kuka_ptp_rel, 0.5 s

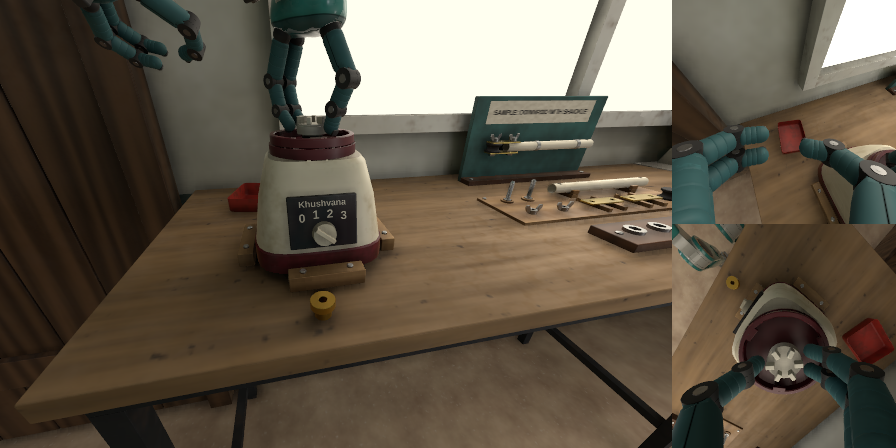R joints 114 24 -65 69 87 -99 12, 534 62 176, 1 0 -100, 55 84 0, 42, tips 0 -30 146, 12 29 147, -12 29 147. L joints 65 75 -22 123 54 -76 139, 592 256 246, 76 -12 -64, -15 -99 0, 29, tips 0 23 130, 12 -22 131, -12 -22 131. Torso joints 406. Base. Head 4 27. Camera 190 7 205, 89 7 -45, 8 -100 0

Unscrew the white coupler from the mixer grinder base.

R: PTP_REL {A1 -0.43, A2 -0.32, A3 0.63, A4 -0.21, A5 -0.44, A6 -0.45, A7 55.21}
R: GRIP(42.4)
L: PTP_REL {A1 -0.10, A2 -0.09, A3 -0.11, A4 -0.05, A5 -0.12, A6 0.06, A7 0.00}
L: GRIP(28.3)
